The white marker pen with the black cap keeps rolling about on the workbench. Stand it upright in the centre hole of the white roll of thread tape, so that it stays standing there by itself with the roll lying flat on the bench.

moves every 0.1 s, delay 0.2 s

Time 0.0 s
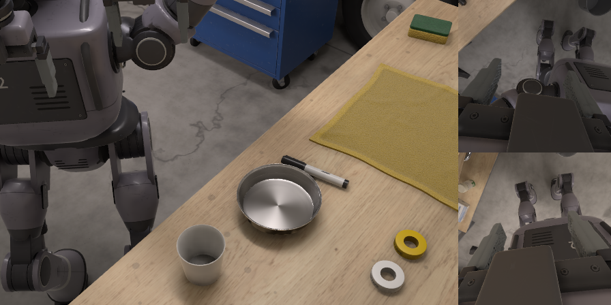C546 R416636409501600500400501493094e345595412 L468625428501600501400501492094e511598478

hold
L505502499499498500500
L514505498498496499495
L526510496496492499500
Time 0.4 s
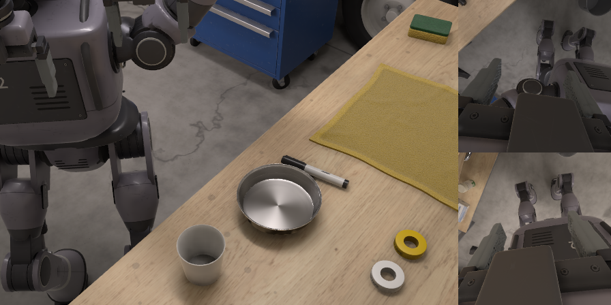C546 R416636409501600500400501493094e345595413 L468625428501600500400501492094e511598478

L537516494493488498491e518523514
L545520493492486498500e514523524
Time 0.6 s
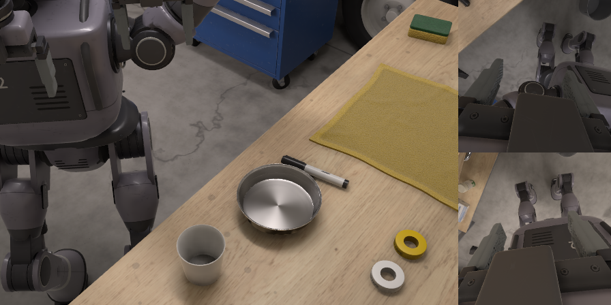C546 R416636409501600500400501493094e345595413 L472626428502600498401501488089e512599479

L549522493492486497490e509522529
L549523492492486497500e505520529
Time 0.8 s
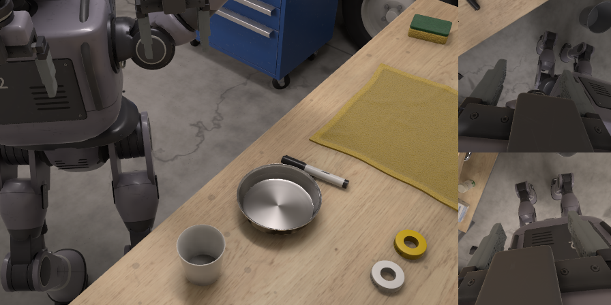C546 R416636408501600500400501493094e345595412 L483631426503600492403501476080e518607484

L549525492492485497490e500517530
L550526493492485497500e501519527
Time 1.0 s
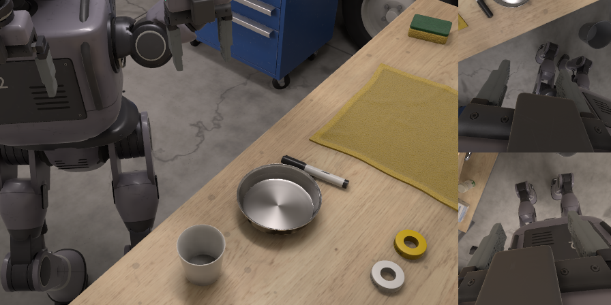C546 R416636409501600500400501493094e345595412 L491635425505599488405501469070e518609487

L549527494492485497489e505523521
L549530494491485497500e507527517
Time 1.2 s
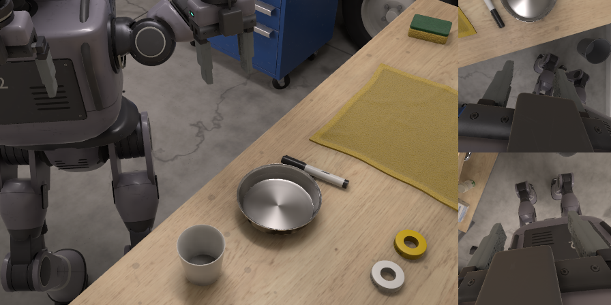C546 R416636408501600500400501493094e345595412 L501640423508598483409501459060e519613493

L547531494491485496493e503523518
L545532494491484496500e499517517
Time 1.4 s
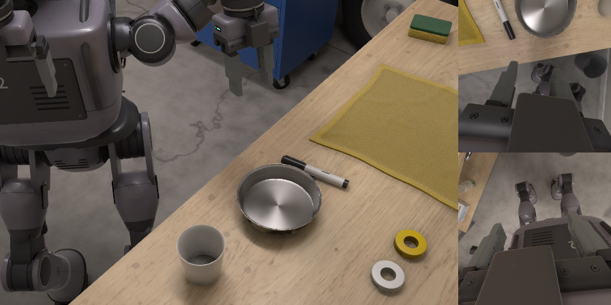C546 R416636409501600500400501493094e345595413 L511646422512597478414499449049e520618497

L545534495491483497500e495512517
L542536495491482497500
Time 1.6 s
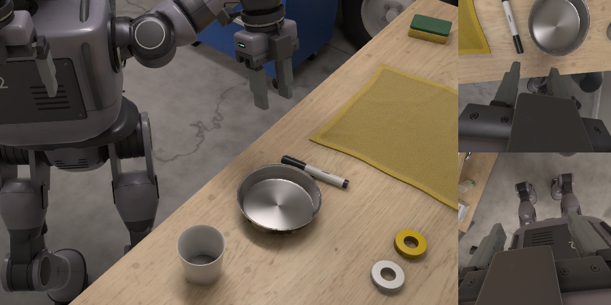C546 R416636409501600500400501493094e345595412 L520653420516595474419497441042e521623501

L538538496490482496500
L529536497490483496500
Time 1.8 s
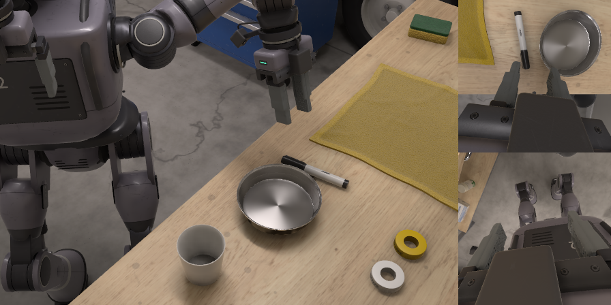C546 R416636408501600500400501493094e345595412 L529661419521593470427494432042e520626504

L521533499491484497497
L513526499493487498497
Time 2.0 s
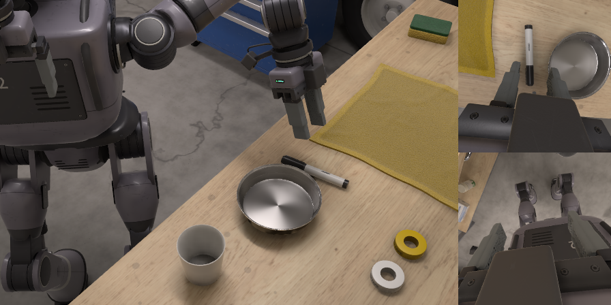C546 R416636408501600500400501493094e345595413 L536669418527590466436491423042e519627507

L507518500495490498497
L503510500497494498497
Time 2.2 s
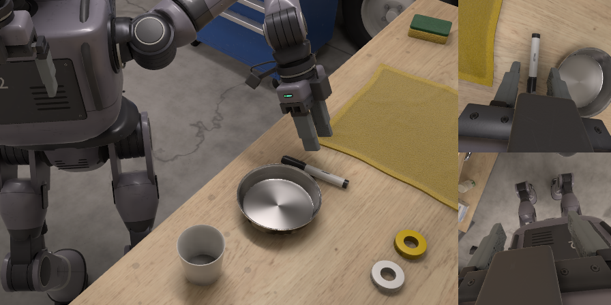C546 R416636409501600500400501493094e345595413 L540676417533588464445487417042e518628509

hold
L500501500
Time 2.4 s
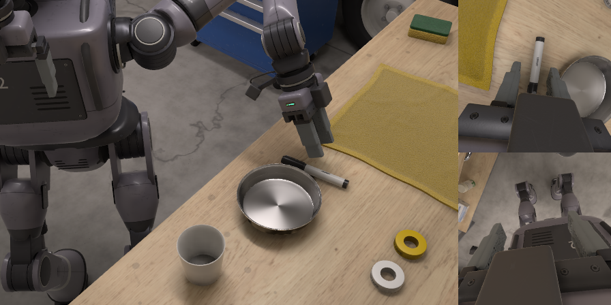C546 R416636409501600500400501493094e345595413 L541679417536586464450485415039e518628509

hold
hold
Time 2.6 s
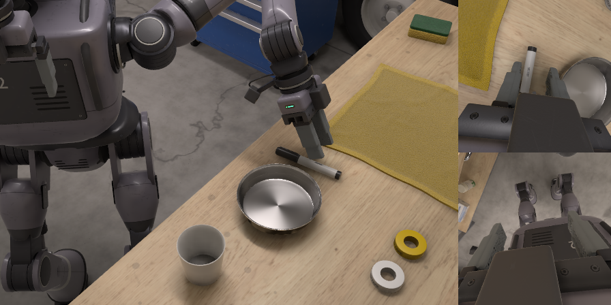C546 R416636409501600500400501493094e345595413 L541679417537585464451485414039e518627509

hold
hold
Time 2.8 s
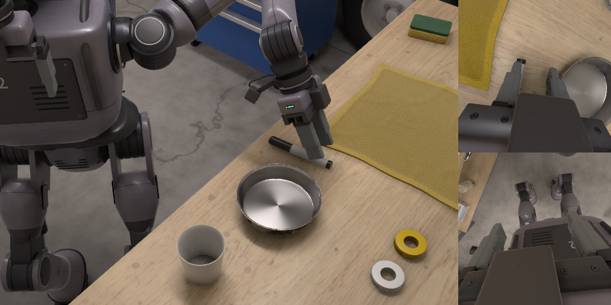C546 R416636409501600500400501493094e345595413 L541679417537585464451485414039e518627509

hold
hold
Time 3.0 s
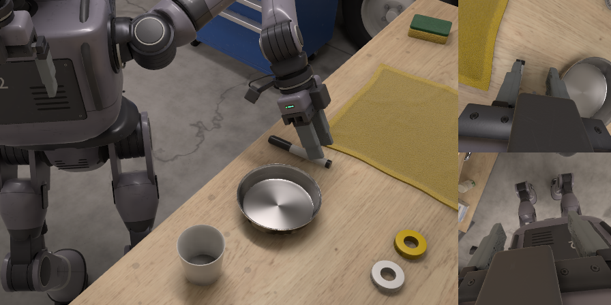C546 R416636409501600500400501493094e345595413 L541679417537586464451485414039e518627509

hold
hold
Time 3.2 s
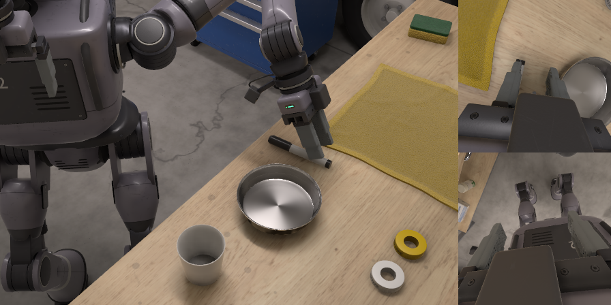C546 R416636409501600500400501493094e345595413 L541679417537586464451485414039e518627509

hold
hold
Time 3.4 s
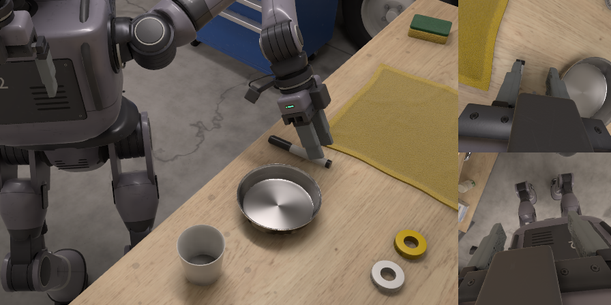C546 R416636409501600500400501493094e345595413 L541679417537586464451485414039e518627509

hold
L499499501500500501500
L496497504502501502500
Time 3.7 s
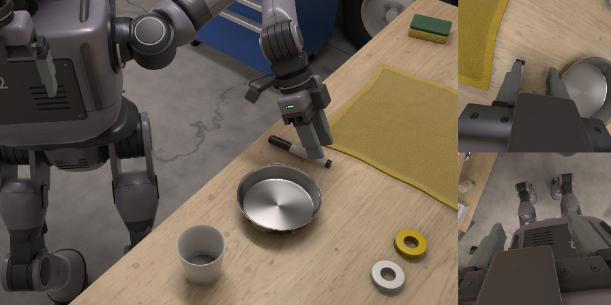C546 R416636409501600500400501493094e345595413 L541679417537586464451485414039e518627509

L492495509505502503500
L485495517509503505500
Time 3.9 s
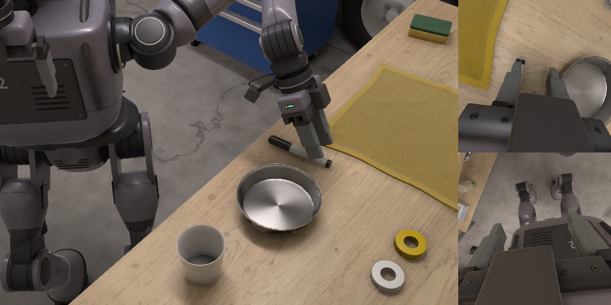C546 R416636409501600500400501493094e345595413 L541679417536586464451485414039e518627509

L480498523512503507500
L481503523513503507500
